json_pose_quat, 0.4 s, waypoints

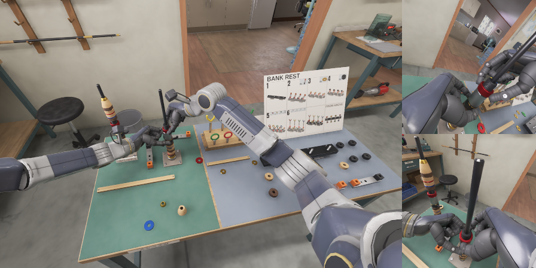R 617 0 184, -10 48 -87, 98 20 0, 14, tips 15 27 124, 16 67 125, 6 43 72, -10 40 64, -21 40 58. L 618 10 128, -9 -92 -38, -100 10 0, 14, tips 15 -26 125, 15 -65 126, 6 -45 63, -10 -43 56, -22 -42 50. Base. Head -12 45. Camera 114 -17 645, 69 -15 -71, -21 -98 0
{"right": {"position": [0.617, 0.000, 0.184], "rotation": [0.198, -0.613, -0.748, -0.161], "gripper": 0.014, "thumb": [0.015, 0.027, 0.124], "index": [0.016, 0.067, 0.125], "middle": [0.006, 0.043, 0.072], "ring": [-0.010, 0.040, 0.064], "little": [-0.021, 0.040, 0.058]}, "left": {"position": [0.618, 0.010, 0.128], "rotation": [0.415, 0.558, -0.615, 0.373], "gripper": 0.014, "thumb": [0.015, -0.026, 0.125], "index": [0.015, -0.065, 0.126], "middle": [0.006, -0.045, 0.063], "ring": [-0.010, -0.043, 0.056], "little": [-0.022, -0.042, 0.050]}, "base": [0.000, 0.000, 0.000], "head": [-0.208, 0.787]}

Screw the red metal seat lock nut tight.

{"right": {"position": [0.615, 0.003, 0.185], "rotation": [0.130, -0.836, -0.485, -0.222], "gripper": 0.000, "thumb": [0.017, 0.042, 0.120], "index": [0.017, 0.053, 0.121], "middle": [0.006, 0.043, 0.067], "ring": [-0.010, 0.040, 0.059], "little": [-0.021, 0.040, 0.054]}, "left": {"position": [0.618, 0.010, 0.127], "rotation": [0.415, 0.558, -0.614, 0.373], "gripper": 0.000, "thumb": [0.017, -0.040, 0.122], "index": [0.018, -0.048, 0.121], "ring": [-0.010, -0.043, 0.055]}, "base": [0.000, 0.000, -0.001]}
